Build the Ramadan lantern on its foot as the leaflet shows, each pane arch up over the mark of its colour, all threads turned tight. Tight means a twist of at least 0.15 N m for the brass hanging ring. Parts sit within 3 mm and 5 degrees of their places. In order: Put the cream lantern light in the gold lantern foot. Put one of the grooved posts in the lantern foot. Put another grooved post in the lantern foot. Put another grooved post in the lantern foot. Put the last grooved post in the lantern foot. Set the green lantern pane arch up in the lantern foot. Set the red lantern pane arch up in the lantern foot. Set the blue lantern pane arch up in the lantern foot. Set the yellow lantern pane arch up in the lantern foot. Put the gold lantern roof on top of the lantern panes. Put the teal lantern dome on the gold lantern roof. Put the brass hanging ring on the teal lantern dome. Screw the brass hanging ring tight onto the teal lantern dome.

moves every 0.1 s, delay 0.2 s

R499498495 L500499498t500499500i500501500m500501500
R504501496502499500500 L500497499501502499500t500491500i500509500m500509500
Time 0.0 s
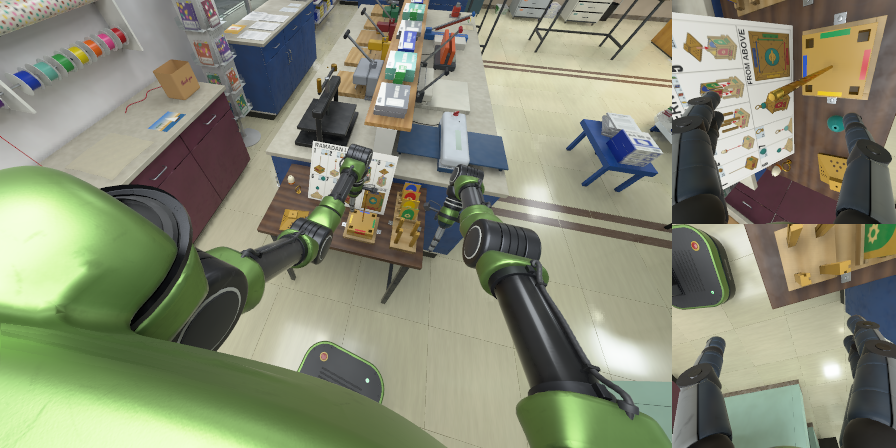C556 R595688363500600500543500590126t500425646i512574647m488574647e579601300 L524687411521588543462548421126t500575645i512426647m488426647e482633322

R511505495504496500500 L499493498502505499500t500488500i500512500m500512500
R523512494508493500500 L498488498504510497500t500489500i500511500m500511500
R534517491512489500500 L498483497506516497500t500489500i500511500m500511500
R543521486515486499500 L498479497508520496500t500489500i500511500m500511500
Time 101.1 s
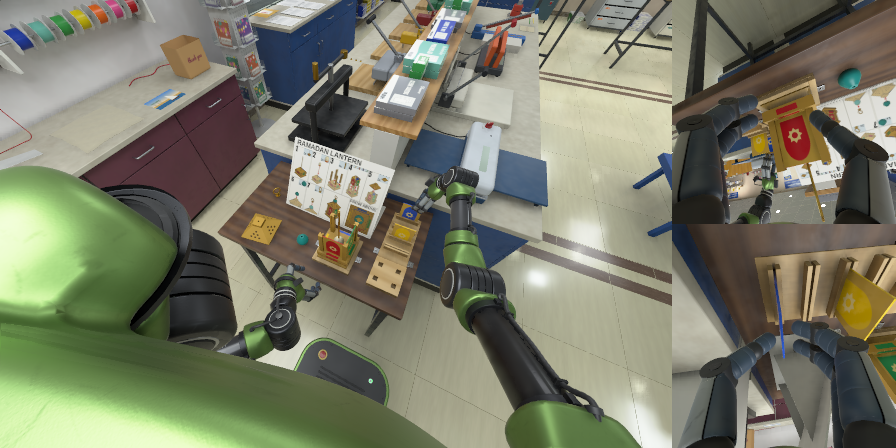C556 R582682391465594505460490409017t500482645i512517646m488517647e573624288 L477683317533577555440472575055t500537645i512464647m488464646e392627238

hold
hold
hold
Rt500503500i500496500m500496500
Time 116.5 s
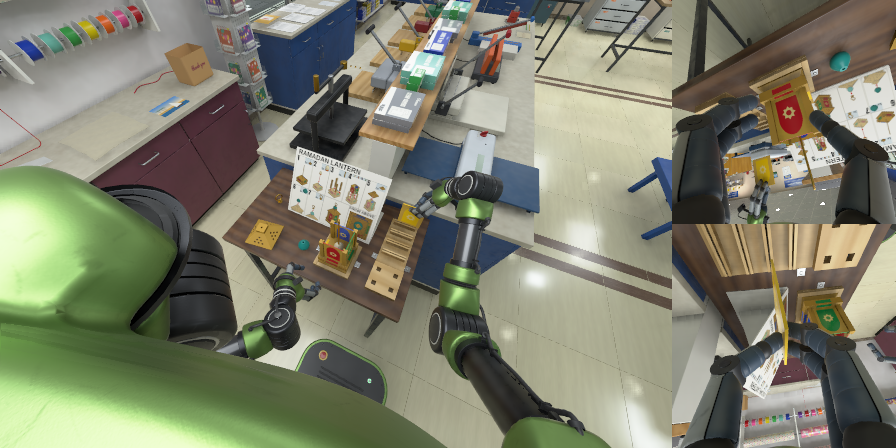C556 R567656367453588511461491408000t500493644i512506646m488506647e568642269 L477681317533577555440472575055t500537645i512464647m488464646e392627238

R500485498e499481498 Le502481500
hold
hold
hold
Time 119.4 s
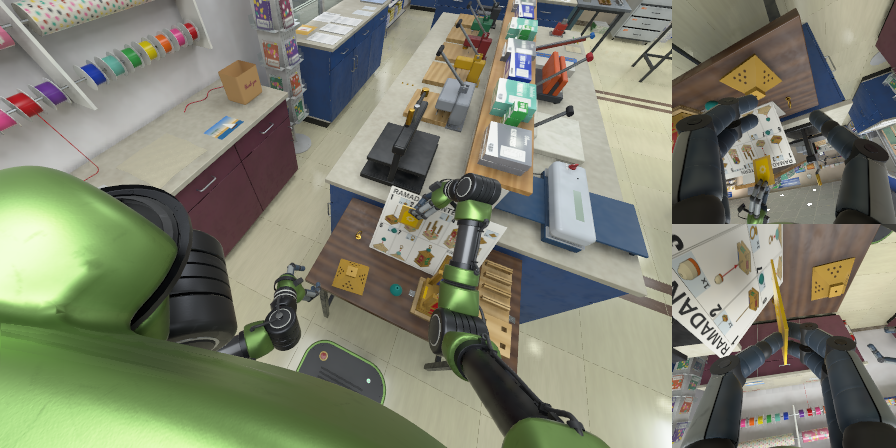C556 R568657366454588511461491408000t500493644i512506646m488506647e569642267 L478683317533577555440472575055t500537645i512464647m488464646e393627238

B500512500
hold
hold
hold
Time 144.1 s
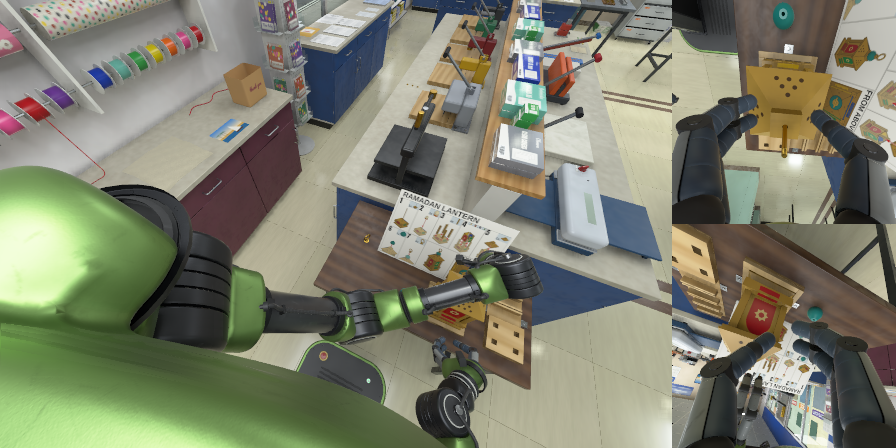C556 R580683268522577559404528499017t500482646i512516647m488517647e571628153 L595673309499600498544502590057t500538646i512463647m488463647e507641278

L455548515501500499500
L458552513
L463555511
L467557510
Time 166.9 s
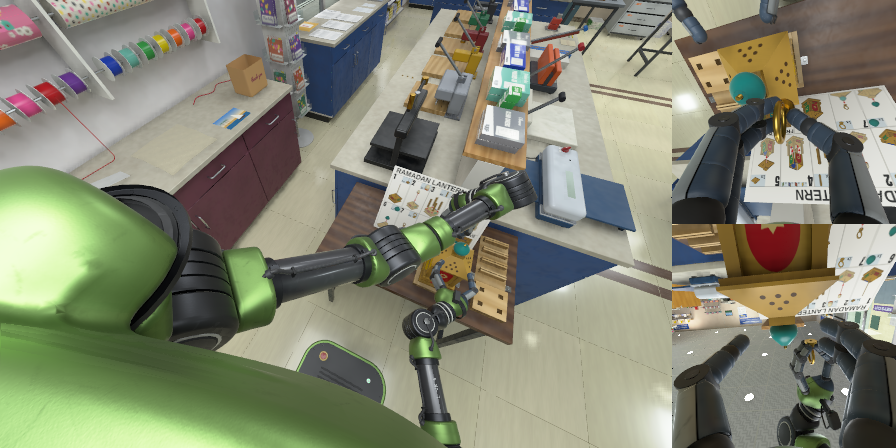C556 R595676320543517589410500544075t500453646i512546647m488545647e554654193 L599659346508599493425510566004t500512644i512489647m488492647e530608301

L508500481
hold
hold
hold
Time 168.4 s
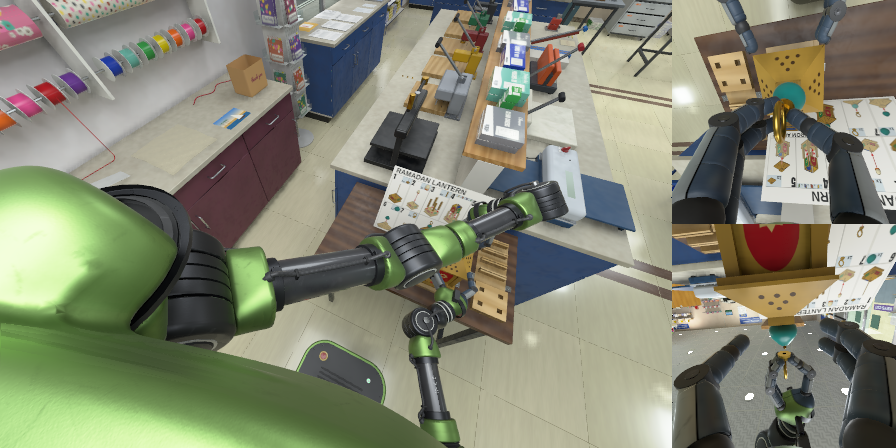C556 R595676320543517589410500544075t500453646i512546647m488545647e554654193 L605658338508599494423510563004t500512644i512489647m488492647e534603298

hold
hold
L500501502498500500500
L501503505497500500500
L501503505497500500500
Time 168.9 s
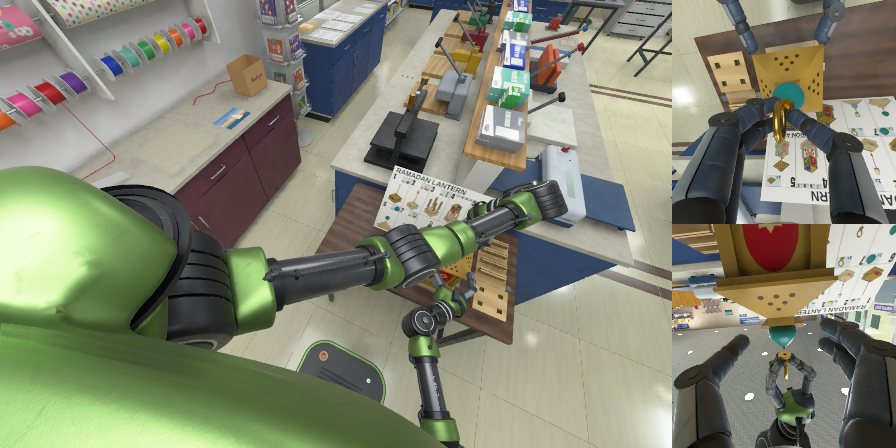C556 R595676320543517589410500544075t500453646i512546647m488545647e554654193 L605658338508599494423510563004t500512644i512489647m488492647e533604298

hold
hold
hold
hold
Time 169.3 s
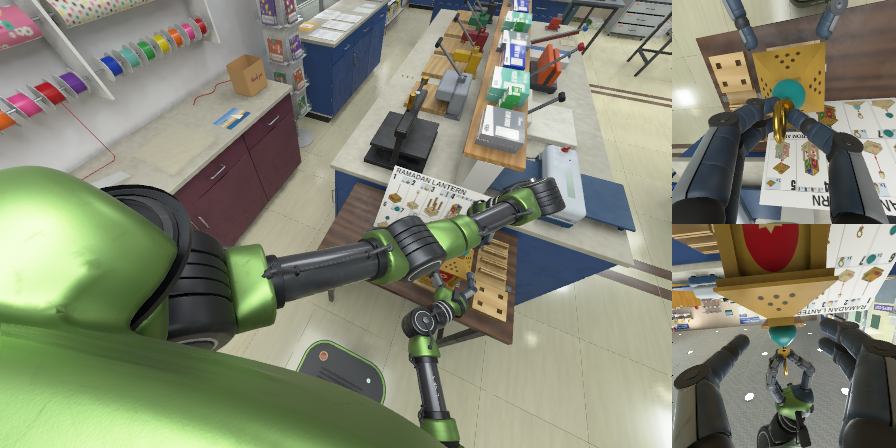C556 R595676320543517589410500544075t500453646i512546647m488545647e554654193 L605659339508599491423512562004t500512644i512489647m488492647e535599300

L497500500
L497502500
L497504500499500499500
L497505500
L497505500
L498499499500500500500
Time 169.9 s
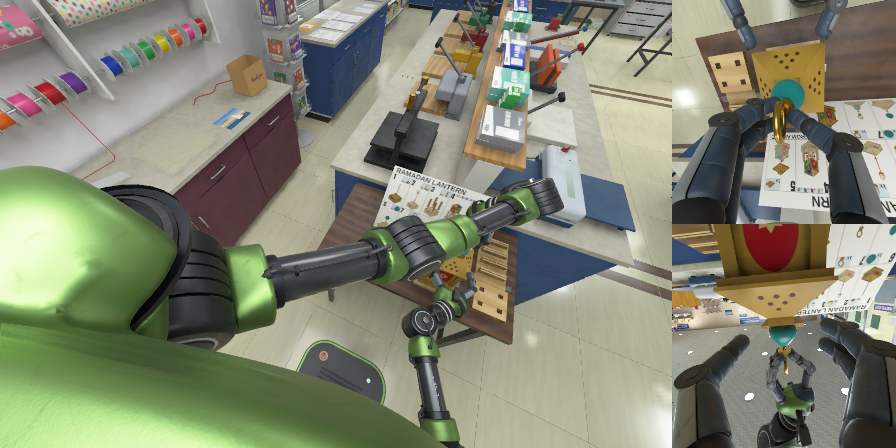C556 R595676320543517589410500544075t500453646i512546647m488545647e554654193 L605660339508599490423512562004t500512644i512489647m488492647e534599300

hold
hold
hold
hold
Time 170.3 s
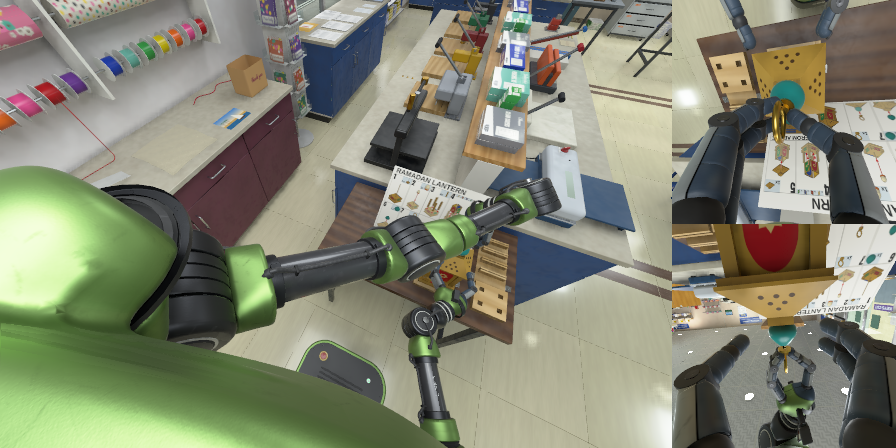C556 R595676321543517589410500544075t500453646i512546647m488545647e554654193 L605660340508599490423513562004t500511644i512489647m488492647e535600300

hold
L497493500
L497489500
L497489500
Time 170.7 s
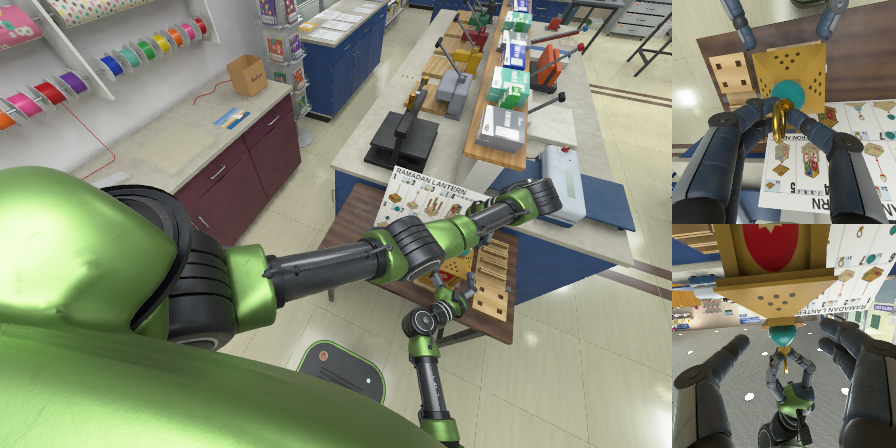C556 R595676320543517589410500544075t500453646i512546647m488545647e554654193 L605660339508599490423513562004t500511644i512489647m488492647e534600300

hold
hold
hold
hold
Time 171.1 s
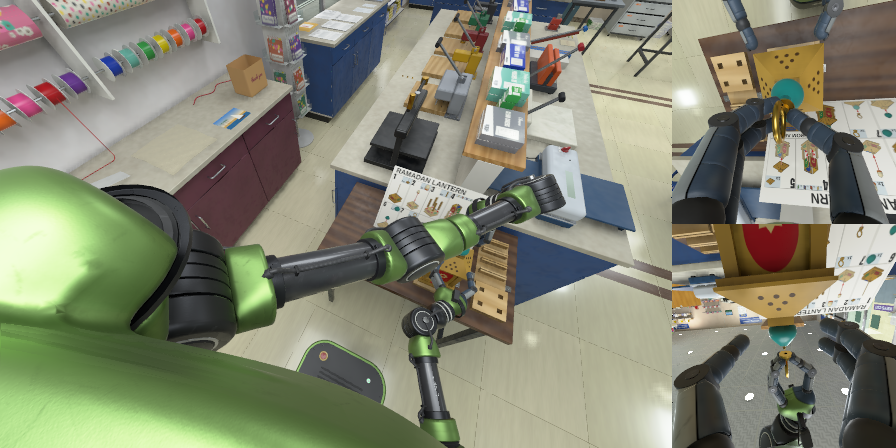C556 R595676320543517589410500544075t500453646i512546647m488545647e554654193 L605657340508599490423513562004t500511644i512489647m488492647e534600300

L499500499
L499503499499500499500
L499505498
L498506499499500499500
L498506499499500499500
L498506499
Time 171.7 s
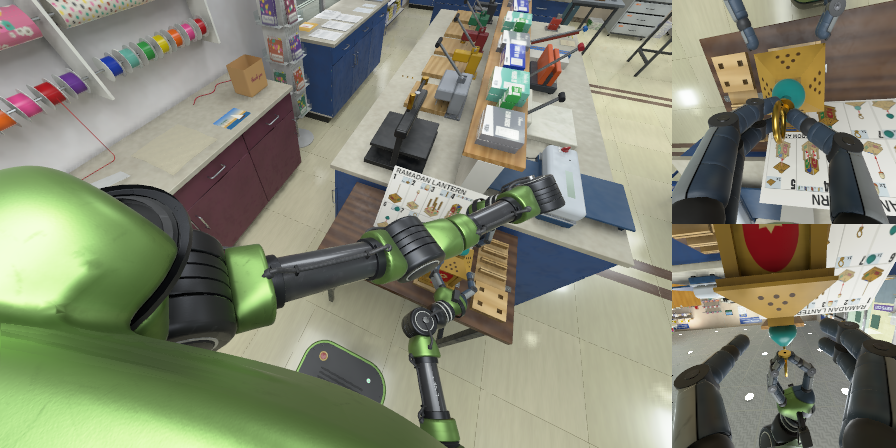C556 R595676320543517589410500544075t500453646i512546647m488545647e554654193 L605658339509599489423514562004t500511644i512489647m488492647e534600300

L498505499
L498504499
L498499499
hold
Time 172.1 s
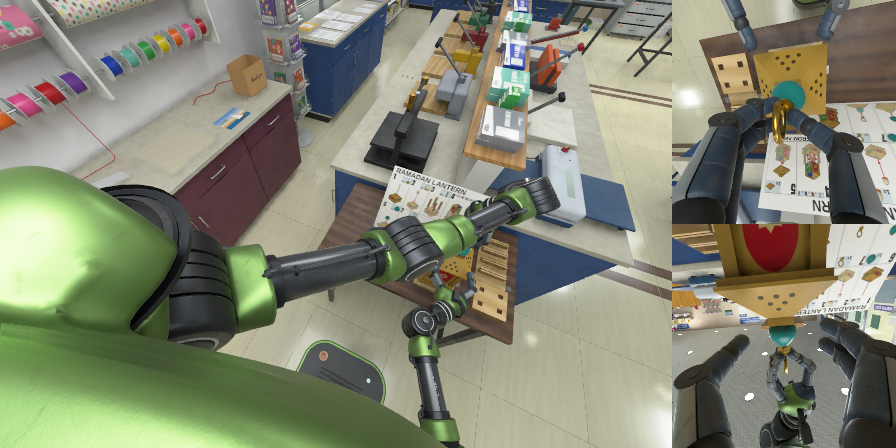C556 R595676320543517589410500544075t500453646i512546647m488545647e554654193 L605660339509599488423515562004t500511644i512489647m488492647e534600300

hold
hold
hold
L498496499
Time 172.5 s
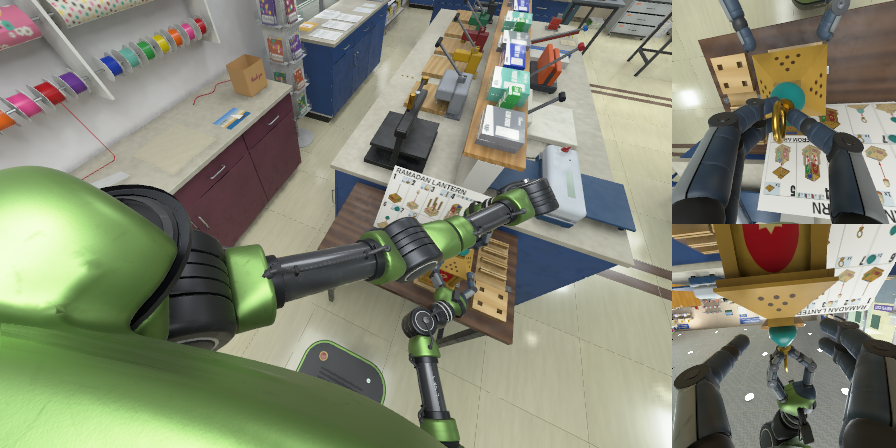C556 R595676320543517589410500544075t500453646i512546647m488545647e554654193 L605661339509599488423515562004t500511644i512489647m488492647e533601300

hold
R501500503 L499499500500501500500
R505502512 L499500500500504500500
R509503523 L498499500500508500500
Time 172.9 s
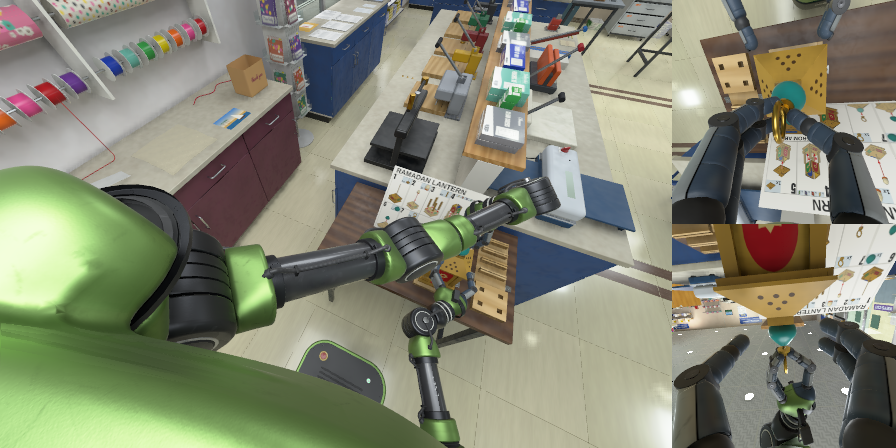C556 R595676320543517589410500544075t500453646i512546647m488545647e554654193 L605660339510599488423515562004t500511644i512489647m488492647e534601301

R514506536 L498500499500513500500
R517507542 L499499500500517500500
R516508540 L499499500500520500500
R513509530 L499499500500522500500
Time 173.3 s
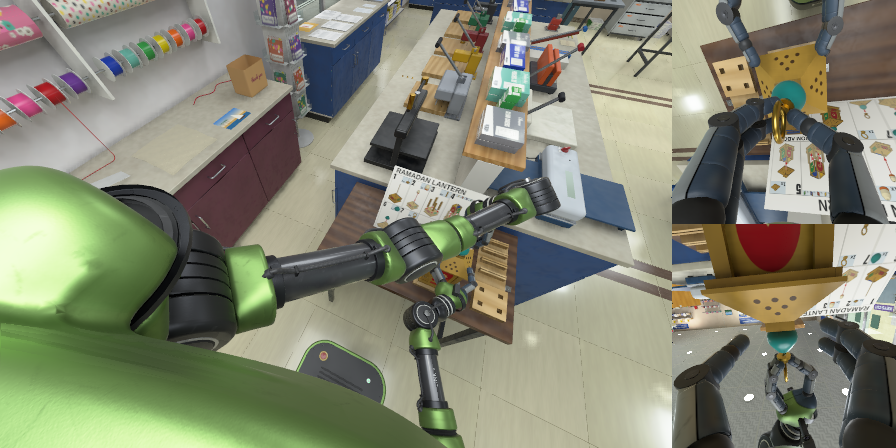C556 R598677326543517589410500544075t500453646i512546647m488545647e553655199 L605660339509599488427515567004t500511644i512489647m488492647e533602300

R507511517 L499500499501522500500
R502510507 L499500499501522500500
R499507501 L499500499501522500500
L498500499500522500500
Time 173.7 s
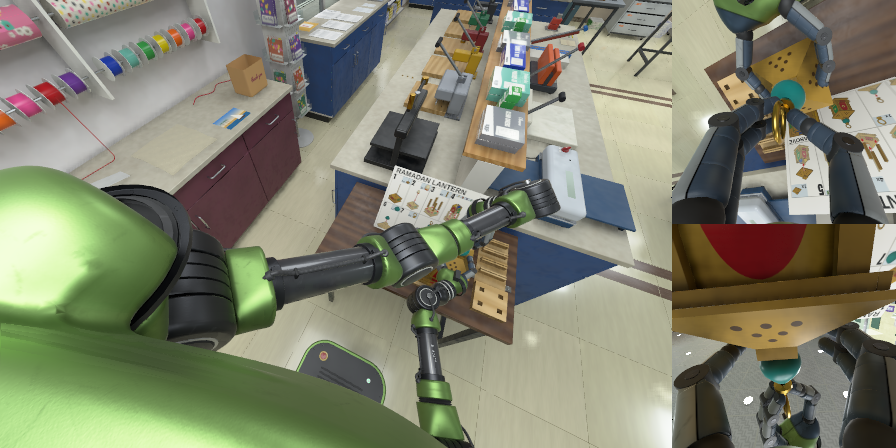C556 R603680337543517589410500544075t500453646i512546647m488545647e553657210 L605660339505599486445515582004t500511644i512489647m488492647e532605299

L499500499500521500500
L499499500500519499500
Rt500502500i500499500m500499500 L499499500500515499500
Rt500506500i500495500m500496500 L499499500500510499500
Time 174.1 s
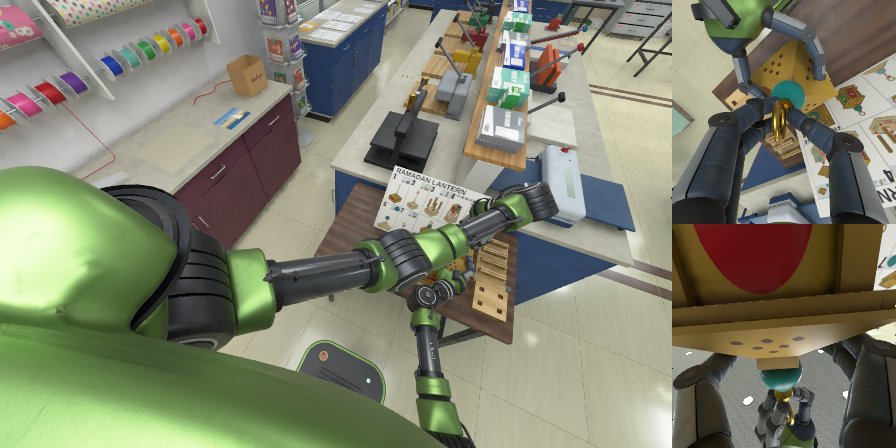C556 R603682338543517589410501544077t500452646i512546647m488545647e553657212 L606660339501599485467514593004t500511644i512489647m488492647e531608298

Rt500511499i500492499m500492499 L499499500
hold
Rt500506500i500494500m500498500
Rt500502500i500495500m500502500
